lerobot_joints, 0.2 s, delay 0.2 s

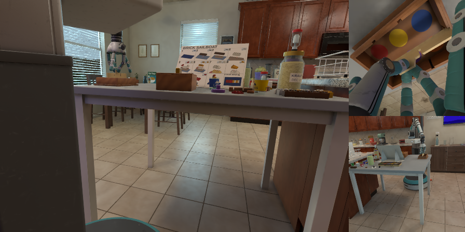R joints -67 45 92 2 41 -59, 288 549 927, 0 4 -100, -58 82 3, 2, tips 0 -7 146, 100 -32 140, 6 8 147, -6 8 147, -90 -30 145. Torso joints 760. Base. Camera -91 -486 888, 60 77 -21, 79 -61 3
{"j1.pos": -67.0, "j2.pos": 45.1, "j3.pos": 91.8, "j4.pos": 1.5, "j5.pos": 41.0, "j6.pos": -59.3, "grip.pos": 1, "thumb_x.pos": 0.0, "thumb_y.pos": -7.3, "thumb_z.pos": 146.3, "index_x.pos": 99.6, "index_y.pos": -32.1, "index_z.pos": 140.3, "middle_x.pos": 6.4, "middle_y.pos": 8.1, "middle_z.pos": 147.1, "ring_x.pos": -6.0, "ring_y.pos": 7.8, "ring_z.pos": 146.9, "little_x.pos": -90.1, "little_y.pos": -29.6, "little_z.pos": 144.9, "t1.pos": 760.2, "forward.pos": 0.0, "left.pos": 0.0, "turn_left.pos": 0.0}

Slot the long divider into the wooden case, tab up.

{"j1.pos": -66.8, "j2.pos": 45.8, "j3.pos": 91.1, "j4.pos": 1.9, "j5.pos": 41.3, "j6.pos": -59.8, "grip.pos": 0, "thumb_x.pos": 1.0, "thumb_y.pos": 3.6, "thumb_z.pos": 139.9, "index_x.pos": 101.3, "index_y.pos": -32.7, "index_z.pos": 139.4, "middle_x.pos": 0.4, "middle_y.pos": 1.3, "middle_z.pos": 142.1, "ring_x.pos": 2.0, "ring_y.pos": -2.7, "ring_z.pos": 139.3, "little_x.pos": -89.1, "little_y.pos": -28.6, "little_z.pos": 144.9, "t1.pos": 760.2, "forward.pos": 0.0, "left.pos": 0.0, "turn_left.pos": 0.0}
